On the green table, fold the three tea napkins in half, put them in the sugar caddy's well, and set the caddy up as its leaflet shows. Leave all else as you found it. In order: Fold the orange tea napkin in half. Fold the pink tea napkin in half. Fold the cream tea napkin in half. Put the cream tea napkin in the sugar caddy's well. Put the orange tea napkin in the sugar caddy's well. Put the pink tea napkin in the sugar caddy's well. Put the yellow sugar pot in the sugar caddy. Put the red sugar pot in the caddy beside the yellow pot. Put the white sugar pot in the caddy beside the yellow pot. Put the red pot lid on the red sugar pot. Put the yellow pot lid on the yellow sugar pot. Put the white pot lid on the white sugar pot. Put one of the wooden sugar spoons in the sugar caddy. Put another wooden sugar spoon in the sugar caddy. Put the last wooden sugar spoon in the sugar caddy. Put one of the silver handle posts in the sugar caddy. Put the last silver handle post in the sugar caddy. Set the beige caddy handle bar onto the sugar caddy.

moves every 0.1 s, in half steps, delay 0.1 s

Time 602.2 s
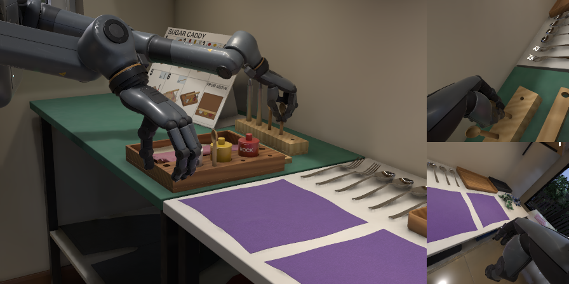C516 R484572473502600499588498452055t516511624i527582625m506583625r484583621e376512454 L548592629506599510401507485000t517461623i524448624m506445624r487459559e435544650

L500482500r500499499
L500478500
L500476500
L500474500
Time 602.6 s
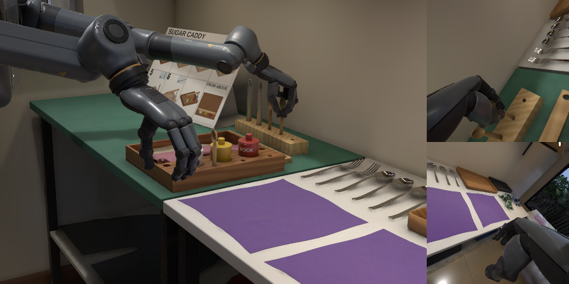C516 R484572473502600499588498452055t516511624i527582625m506583625r484583621e376512454 L548588629506599510401508485000t517461623i524448624m506445624r487458557e435543651

L500470498
L499462492
L497454481
L497458463
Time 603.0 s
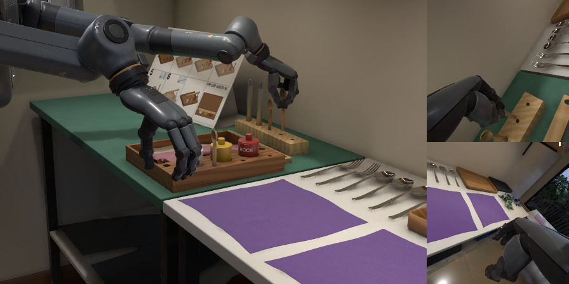C516 R484572473502600499588498452055t516511624i527582625m506583625r484583621e376512454 L548582628506599510401508485000t517461623i524449624m506445624r487458557e436540651

L495468448500502502500
L495474440
L495474438500502500500e509482475
L493476440500502500500
